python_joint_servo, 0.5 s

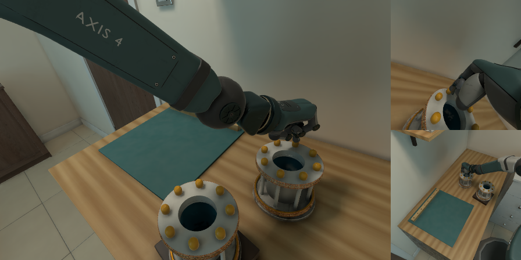R joints 18 45 90 -14 6, 756 -205 141, 38 -6 -92, 86 -36 37, 0, tips 21 44 80, 18 46 124, 6 44 74. Torso joints 619. Base. Camera 403 -362 425, 44 70 -57, 79 -61 -13
arm.servo_j([0.313, 0.786, 1.576, -0.250, 0.099])
arm.gripper.move(0.000)
arm.move_thumb(0.021, 0.044, 0.080)
arm.move_index(0.018, 0.046, 0.124)
arm.move_middle(0.006, 0.044, 0.074)
torso.move(0.619)
base.move(0.000, 0.000, 0.000)

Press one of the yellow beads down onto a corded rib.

arm.servo_j([0.316, 0.788, 1.569, -0.238, 0.097])
arm.move_thumb(0.022, 0.044, 0.080)
arm.move_index(0.017, 0.049, 0.125)
